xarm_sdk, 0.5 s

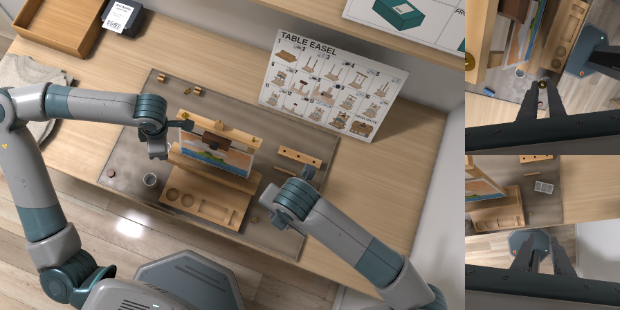R 424 -180 366, 0 0 -100, -20 -98 0, 34. L 470 198 265, -9 0 -100, -85 -53 7, 18. Camera 235 -135 1455, 25 12 -96, 43 -90 0
right.set_servo_cartesian([424.2, -179.9, 366.3, 180.0, 0.1, -11.3])
right.set_gripper_position(227)
left.set_servo_cartesian([470.0, 197.8, 265.2, 175.8, 2.7, -58.2])
left.set_gripper_position(117)

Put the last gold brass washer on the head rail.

right.set_servo_cartesian([423.9, -180.5, 366.0, 180.0, 0.2, -11.3])
left.set_servo_cartesian([520.3, 75.3, 375.9, 174.0, 4.8, -48.9])
left.set_gripper_position(53)
